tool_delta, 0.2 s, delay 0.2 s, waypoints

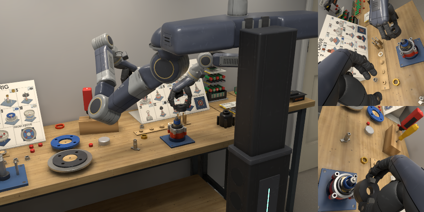R 87 580 1523, 2 100 0, -100 2 1, 43, tips 15 17 124, 24 75 126, 6 75 126, -10 42 56, -22 42 51. L -134 469 1463, 0 100 0, -73 1 -68, 32, tips 15 -24 125, 24 -70 125, 6 -71 125, -10 -40 66, -21 -39 60. Base. Camera 743, -1 36 93, 100 2 0

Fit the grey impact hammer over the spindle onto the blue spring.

R522517498500500488485t501515498i499493499m500492498r500499501l500500500 L500500500500500500499t500500500i500499500m500500500r500500500l500500499 B500500499
